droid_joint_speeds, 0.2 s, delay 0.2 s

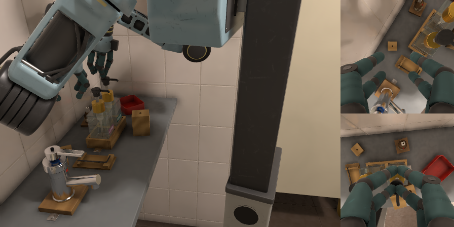R joints 11 10 -23 116 11 -107 109, 445 -137 1045, 24 4 -97, 15 -99 0, 0, tips 19 -6 131, 19 7 131, -19 4 130, -19 -9 131. L joints 35 28 -59 116 34 -91 112, 427 41 1048, 30 -16 -94, -68 -73 -9, 39, tips 19 28 131, 19 -28 131, -19 -28 131, -19 28 131. Torso joints 902. Base. Camera -150 623 1376, 36 -81 -47, -92 -39 -2

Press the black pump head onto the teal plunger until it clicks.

[-0.02, 0.02, -0.03, -0.10, 0.00, 0.13, 0.01, 1.00, 0.000, 0.000, 0.000, 0.000, 0.005, 0.000, 0.000, 0.000, 0.000, 0.000, 0.000, 0.000, 0.01, 0.00, 0.00, -0.01, 0.01, 0.00, 0.00, 0.64, 0.000, 0.000, 0.000, 0.000, 0.000, 0.000, 0.000, 0.000, 0.000, 0.000, 0.000, 0.000, -0.002, 0.000, 0.000, 0.00]
